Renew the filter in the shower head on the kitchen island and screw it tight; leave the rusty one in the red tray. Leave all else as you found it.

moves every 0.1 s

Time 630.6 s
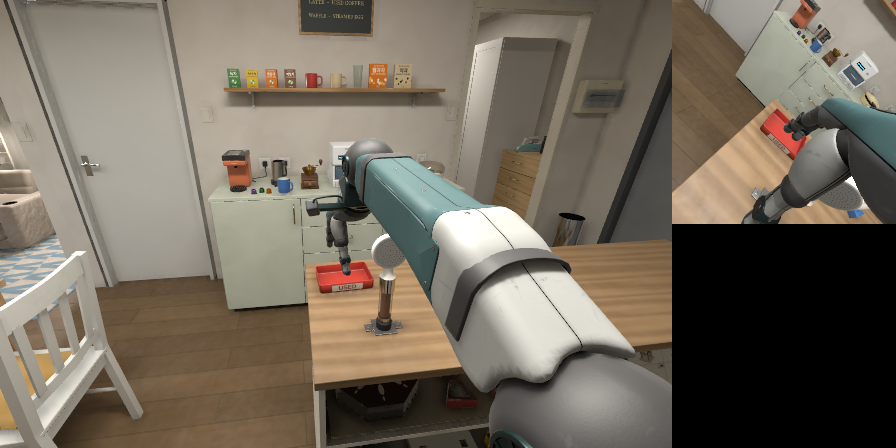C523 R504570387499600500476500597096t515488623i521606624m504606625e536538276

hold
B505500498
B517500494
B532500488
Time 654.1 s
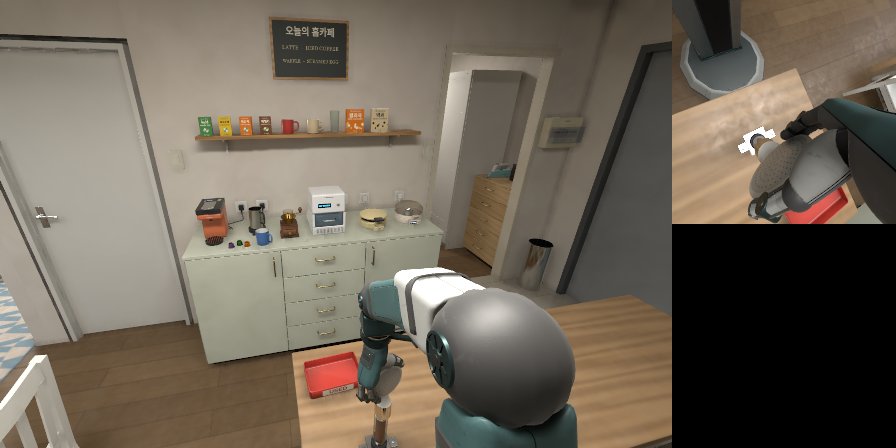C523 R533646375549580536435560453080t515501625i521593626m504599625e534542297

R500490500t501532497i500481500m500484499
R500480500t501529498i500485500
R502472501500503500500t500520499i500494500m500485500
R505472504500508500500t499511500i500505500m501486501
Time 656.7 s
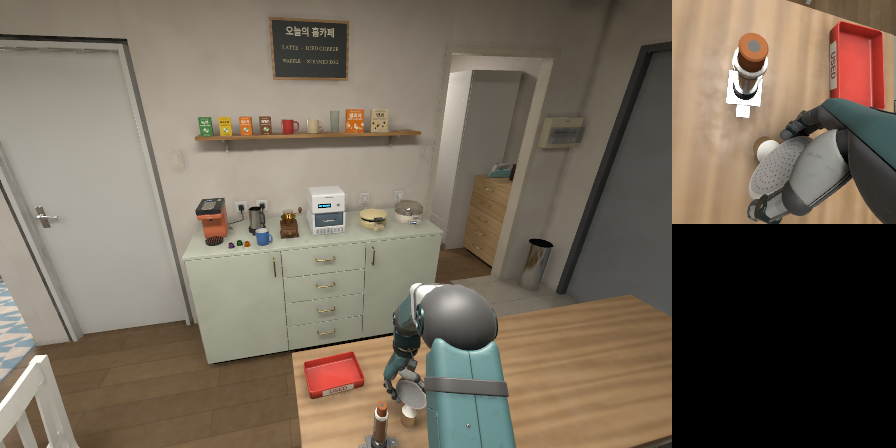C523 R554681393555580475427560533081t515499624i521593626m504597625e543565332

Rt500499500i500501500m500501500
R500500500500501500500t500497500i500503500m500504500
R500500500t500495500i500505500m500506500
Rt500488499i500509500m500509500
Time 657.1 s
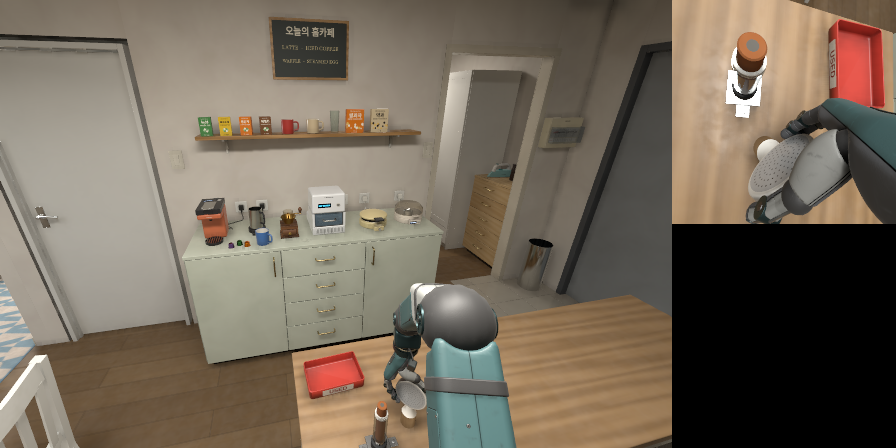C523 R554682393554580474428560534088t515496624i521596626m504601625e543565332

Rt500491499i500508499m500506500
Rt500495499i500507499
R499498500
R494492502500499500500t500501500
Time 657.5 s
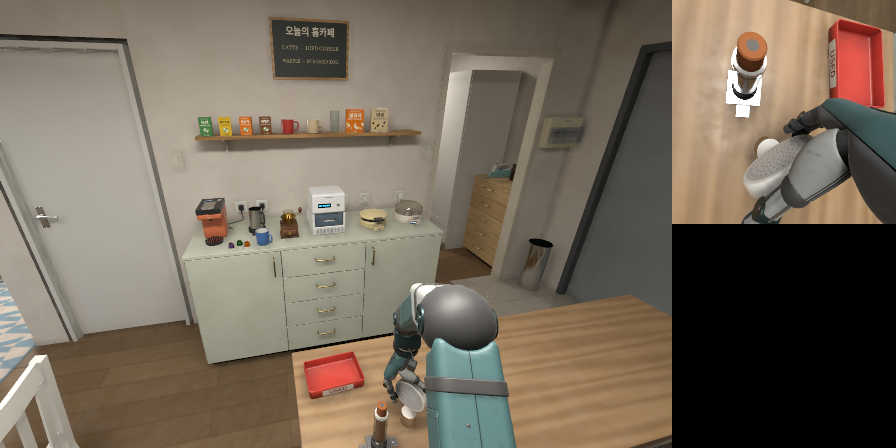C523 R554681393554580474428560534096t515487623i521605624m504606625e543565332

R488484504500497500500
R482474506500495500500
R478469507500494500500
R480472506500495500500
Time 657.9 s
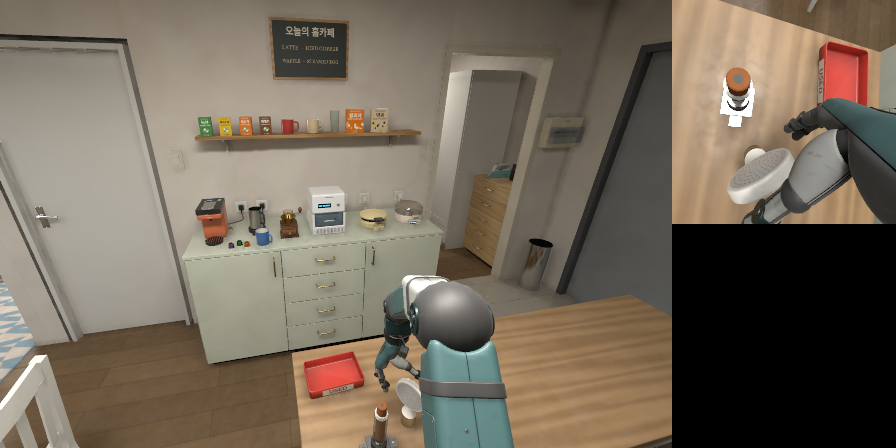C523 R547671395556580478426560529096t515488623i521606624m504606625e539562329

R485479504500496500500
R492489502
R498497501
hold
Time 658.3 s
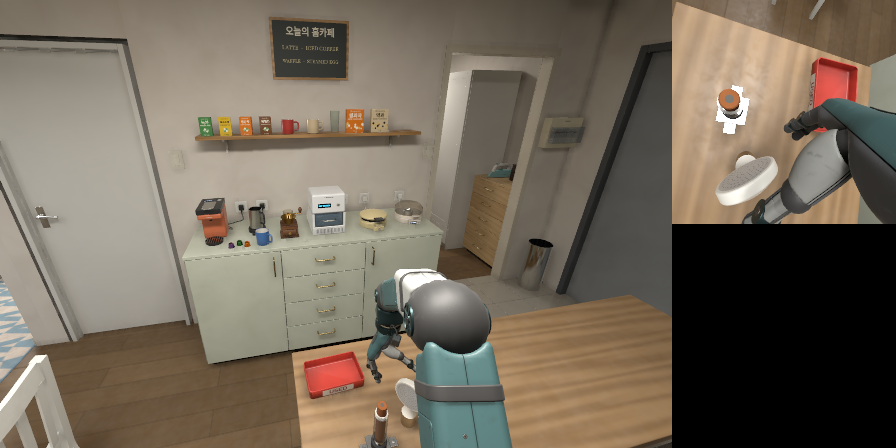C523 R543666397557580480425560527096t515488623i521606624m504606625e537560327

hold
hold
R499500499500501500500t500502501i500498501m500498500
R497498496504507500500t500518502i500484501m500487500
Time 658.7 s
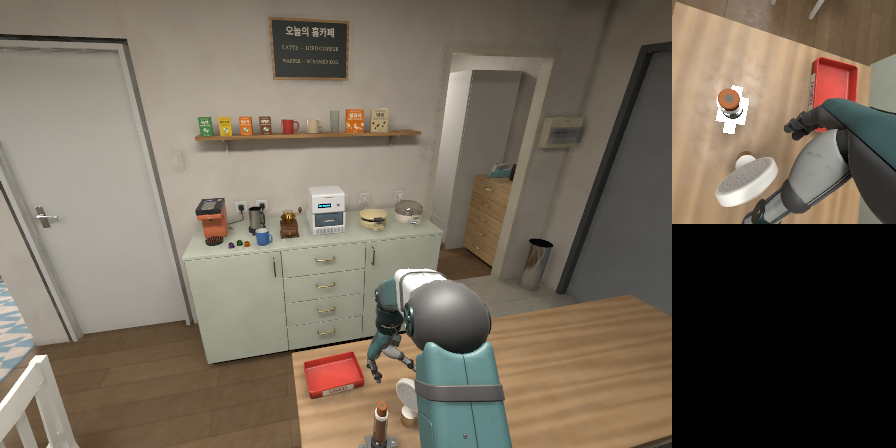C523 R543666397557580480425560527096t515488623i521606624m504606625e537560327

R495496492508514501500i500485501
R493493487512522502500t500513500i500488500m500488500
R491492484515528504500t500509499i500490499m500488500
R490492482516530506500t500510500i500488500m500488500
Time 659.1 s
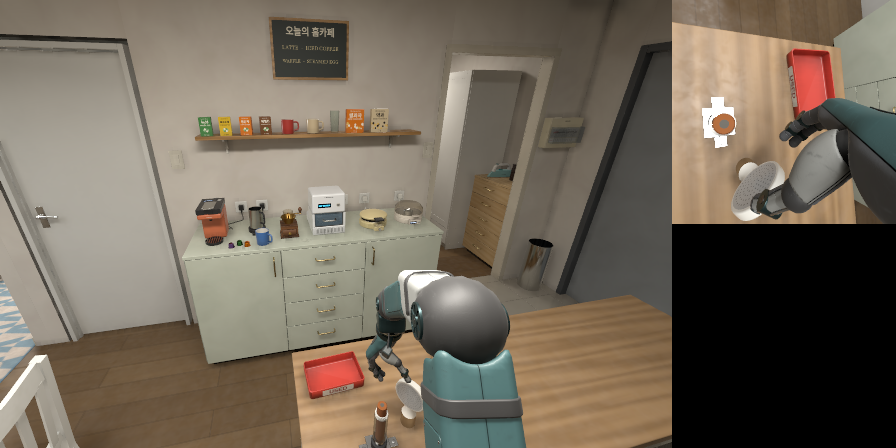C523 R540663392547585478437551558069t515506624i521588625m504591625e537552317

R490492481516530508500t500506500i500489500m500488500
R491492482517530510500t500505500i500495500m500495500
R491492482517530512500t500503500i500497500m500495500
R491492481516528514500t500503500
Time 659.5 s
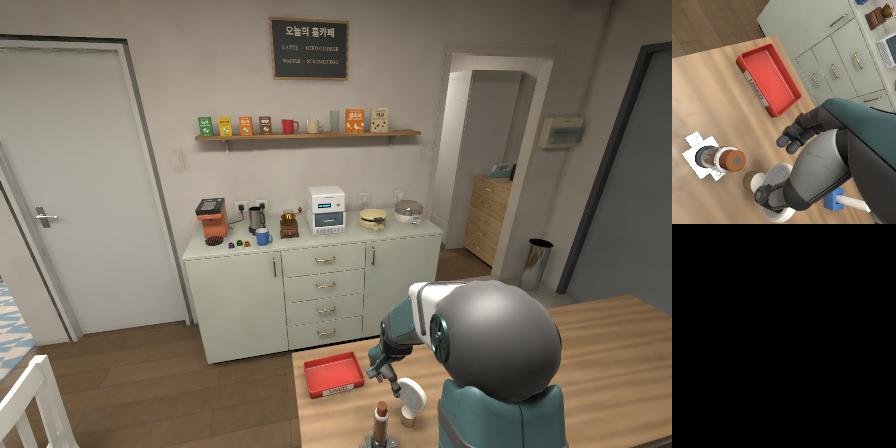C523 R535660384525596484466524591051t515513624i521578625m504580625e537544302

R492492481515526515500t500503500i500497500m500499500
R493493484512521514500t501515498i500489499m500495499
R495495488509516511500t500505500i500497500m500498500
R497498494505508506500t500498500i500503500m500499500
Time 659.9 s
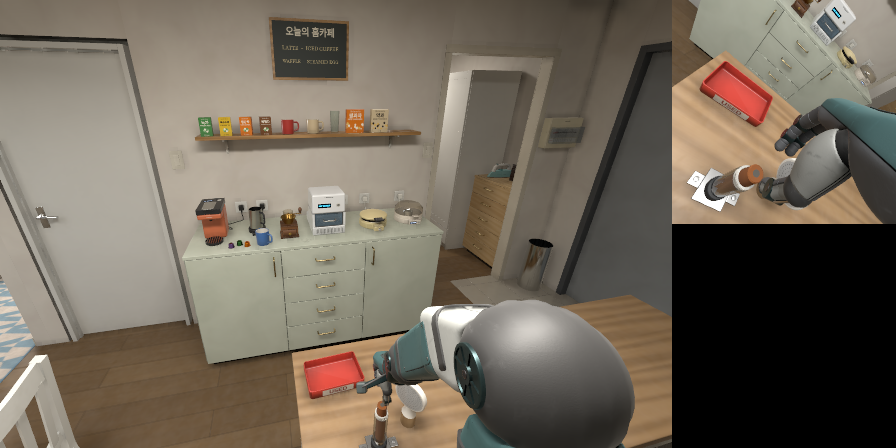C523 R531658378504600497492503600038t515521624i521572625m505577625e537540290

hold
R500500501500500500500t500495500
hold
R500502500t500505500i500495500m500496500
